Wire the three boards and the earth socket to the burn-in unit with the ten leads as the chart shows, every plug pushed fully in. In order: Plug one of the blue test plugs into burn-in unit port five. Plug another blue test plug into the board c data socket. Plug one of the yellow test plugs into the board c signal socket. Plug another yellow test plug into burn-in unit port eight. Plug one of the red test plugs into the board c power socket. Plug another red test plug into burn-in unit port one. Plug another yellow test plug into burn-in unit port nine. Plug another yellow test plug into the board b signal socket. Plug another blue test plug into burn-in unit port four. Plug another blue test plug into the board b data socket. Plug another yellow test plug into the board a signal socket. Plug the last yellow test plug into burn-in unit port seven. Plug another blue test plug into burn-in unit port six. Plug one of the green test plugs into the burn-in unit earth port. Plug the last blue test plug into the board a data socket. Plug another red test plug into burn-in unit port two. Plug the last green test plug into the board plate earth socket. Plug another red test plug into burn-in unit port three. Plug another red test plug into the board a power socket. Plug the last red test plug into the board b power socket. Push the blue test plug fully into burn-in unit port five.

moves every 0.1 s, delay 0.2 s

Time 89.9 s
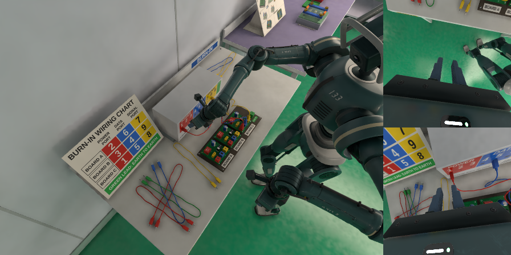C556 R505716398457587523563511577022e574654444 L566695304494600506566500575022e634639264

R518508467473507488500e499506510
R518503464471509487500e499508510
R517497462469511486500e500508512
R515488461467513484500e500510512
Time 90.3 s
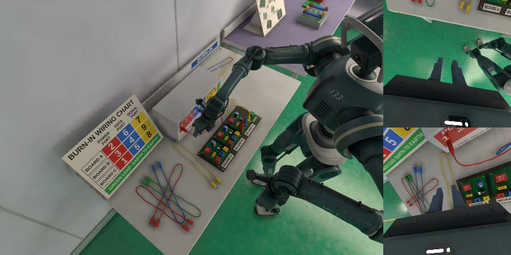C556 R512721386472596494572525564022e573657448 L566695304494600506566500575022e634638264

R513479461465515482500e500509512
R508471463463517481500e501510515
R502461466462519480500e502511516
R496454473461521478500e501513515
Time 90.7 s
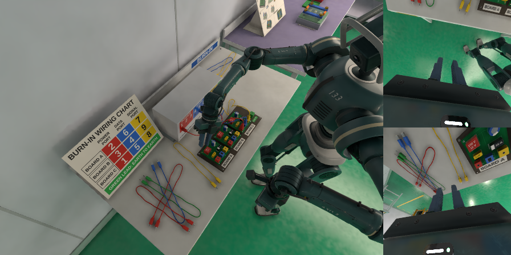C556 R519716370488588453589530535022e573661452 L566695304494600506566500575022e634639264

R488448482461523476500e502513516
R479443492461524474500e503513516
R470441504460525472500e503513516
R463442516460526470500e504513517
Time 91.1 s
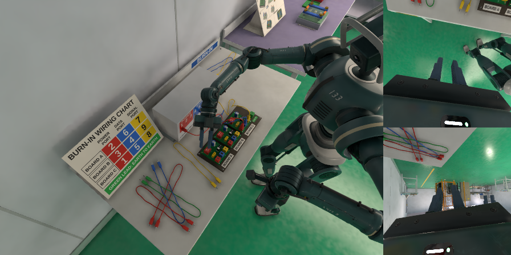C556 R517698358490553416599508493022e574665459 L566695304494600506566500575022e634638264

R457447529460526469500e505514517
R452453542460526467500e506515517
R450463554461525466500e506513518
R450474562461524465500e507512518
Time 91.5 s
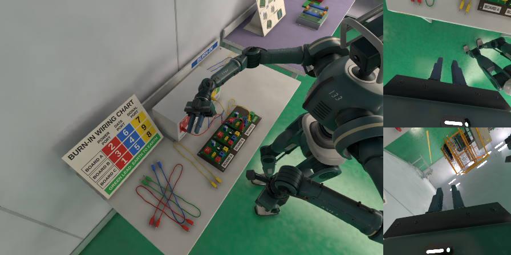C556 R502674364468509406583454468022e576670465 L566695304494600506566500575022e634639264

R451486570462524464500
R455500576463523463500
R460513581464523463500
R468527584466522463500e512512522
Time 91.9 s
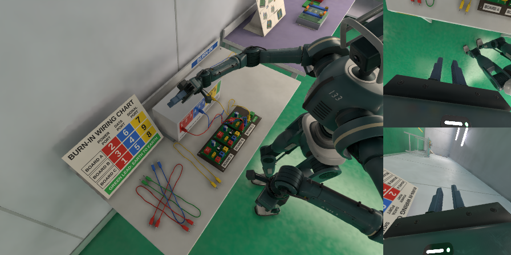C556 R481662389434486426536408486022e578675473 L566695304494600506566500575022e634639264

R477539586469522463500e513511524
R487548587473521463500e515510526
R498556588477520463500e518509528
R512562591482519464500e521507532
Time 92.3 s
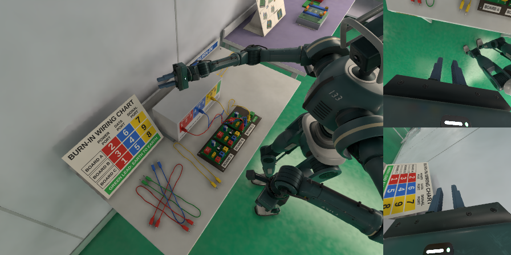C556 R468672424409500458485406531022e583680482 L566695304494600506566500575022e634639264

R526566598490517464500e527505536
R540564602498513466500e530501539
R552557598503508468500e533497539
R560547588505504471500e534495536
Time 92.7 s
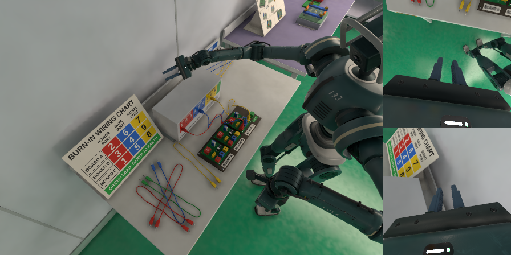C556 R472697463411540479456435562022e592683496 L566695304494600506566500575022e634639264

R564536577504500473500e533492531
R566526566502498476500e532490528
R565516556501496478500e531488524
R563509546499495481500
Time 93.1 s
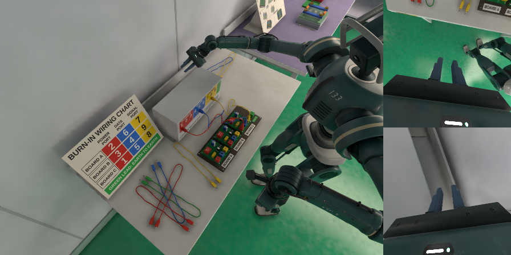C556 R493716497431572488439453564022e607681511 L566695304494600506566500575022e634639264

R562505539498494482500
R564500535498494483500
R553493525497493487500
R544493519496493489500
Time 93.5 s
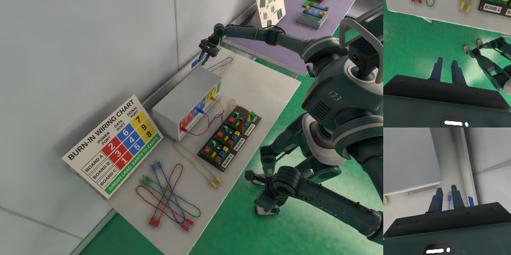C556 R523722521459590483423476559022e620676521 L565695304494600506566500575022e634639264

R538492515496494491500
R533491512497495493500
R527491509497496495500
R520492507498496496500
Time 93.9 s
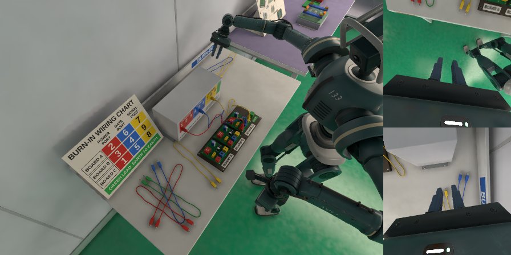C556 R543719530476594475416492553022e629671525 L565695304494600506566500575022e634639264

R514495504498497497500
R508497502
R504499501
hold
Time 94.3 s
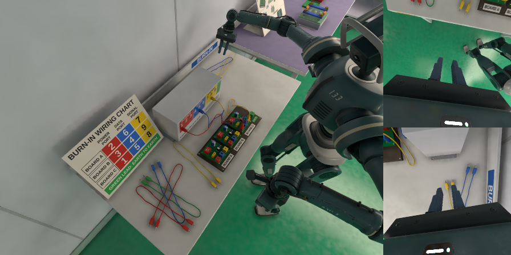C556 R552715533483594470413499548022e633668527 L566695304494600506566500575022e634639264

hold
R500508500
R500518500
R500533500
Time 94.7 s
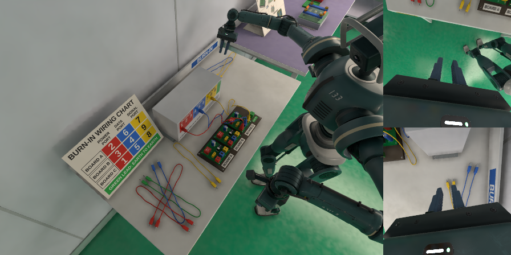C556 R553715533483594470412500548022e634667527 L566695304494600506566500575022e634639264

R499544500
R499551500
R500552500
R500547500
